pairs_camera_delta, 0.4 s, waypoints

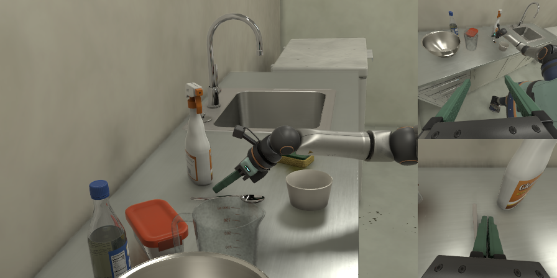R 26 122 1266, -65 52 56, 44 -34 83, 3. L 456 35 530, -42 36 83, 64 -53 56, 80. Camera 1499, -7 -93 -36

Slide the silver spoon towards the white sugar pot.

R: position x=+0 y=+10 z=+3 rotation rx=+0.3 ry=-0.1 rz=-0.3 grip=+4
